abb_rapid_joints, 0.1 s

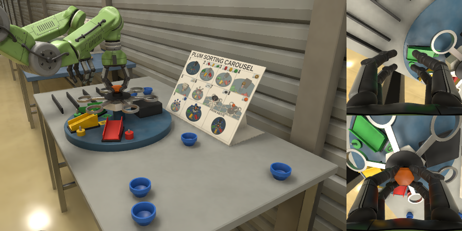R joints -24 22 16 75 119 149 162, 533 -3 163, 0 0 -100, 94 -33 0, 19, tips 19 -16 146, 18 18 147, -18 15 146, -18 -16 146. L joints 0 -26 71 64 126 140 -113, 455 198 162, 0 0 -100, 51 -86 0, 31, tips 19 24 147, 18 -23 146, -18 -24 147, -18 23 147. Torso joints 808. Base. Camera 159 -1019 489, 49 78 -39, 85 -53 0
T_ROB_R: MoveAbsJ [-23.5,22.2,16.1,74.9,118.6,149.1,161.8], vmax, fine, tool0;
T_ROB_R: g_MoveTo 18.7;
T_ROB_R: Set_thumb [19.4,-16.5,146.0];
T_ROB_R: Set_index [18.4,18.2,146.7];
T_ROB_R: Set_middle [-18.4,15.3,146.1];
T_ROB_R: Set_ring [-18.4,-16.0,146.1];
T_ROB_L: MoveAbsJ [-0.1,-25.6,70.9,63.7,126.0,140.0,-113.1], vmax, fine, tool0;
T_ROB_L: g_MoveTo 31.1;
T_ROB_L: Set_thumb [18.7,23.9,147.0];
T_ROB_L: Set_index [18.4,-23.3,146.3];
T_ROB_L: Set_middle [-18.4,-23.8,146.8];
T_ROB_L: Set_ring [-18.4,23.4,146.7];
Set_torso [808.1];
Set_base [0.0,0.0,0.0];

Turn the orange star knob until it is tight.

T_ROB_R: MoveAbsJ [-23.6,22.2,16.3,74.7,118.4,149.4,161.4], vmax, fine, tool0;
T_ROB_R: g_MoveTo 21.6;
T_ROB_R: Set_thumb [19.4,-18.8,146.0];
T_ROB_R: Set_index [18.4,19.7,146.7];
T_ROB_R: Set_middle [-18.4,16.8,146.2];
T_ROB_R: Set_ring [-18.4,-18.5,146.1];
T_ROB_L: g_MoveTo 31.4;
T_ROB_L: Set_thumb [18.7,24.5,146.9];
T_ROB_L: Set_index [18.4,-23.6,146.4];
T_ROB_L: Set_middle [-18.4,-23.7,146.5];
T_ROB_L: Set_ring [-18.4,23.0,146.3];
Set_base [-0.2,0.0,0.0];
